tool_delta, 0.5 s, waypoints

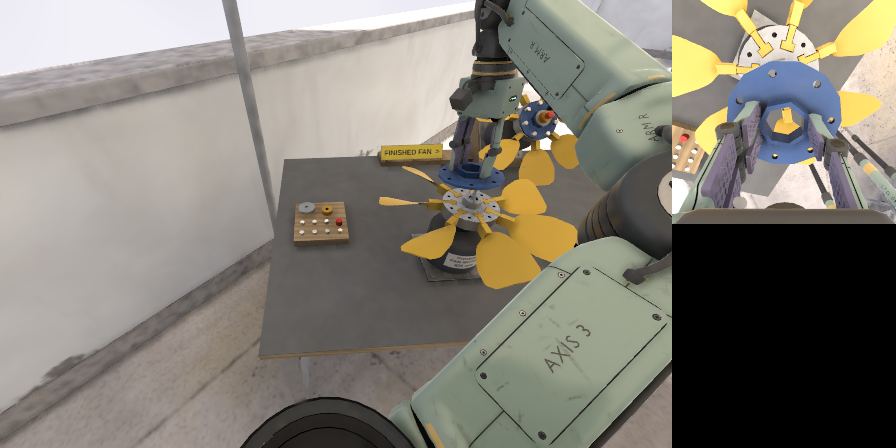R 263 275 461, 7 99 -15, 53 -17 -83, 45. Base. Camera 558, 0 69 73, 100 0 0

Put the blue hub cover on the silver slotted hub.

R537493557499500507490 B500500500
